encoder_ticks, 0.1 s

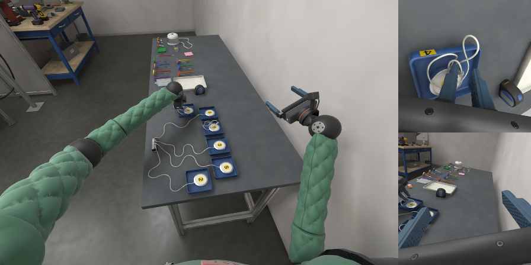R joints 3 10 23 131 49 -57 133, 695 -396 1167, 96 27 -7, 28 -88 37, 110. L joints 55 17 -61 68 -142 66 128, 1012 29 901, 48 -12 -87, 87 -9 49, 20. Torso joints 830. Camera 143 -9 1588, 67 -6 -74, -9 -100 0
2077,2161,2304,3536,2604,1402,3564,110,2679,2241,1351,2826,434,2797,3508,20,830

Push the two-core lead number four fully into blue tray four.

2077,2161,2304,3537,2604,1402,3564,110,2690,2259,1350,2869,445,2824,3488,30,830
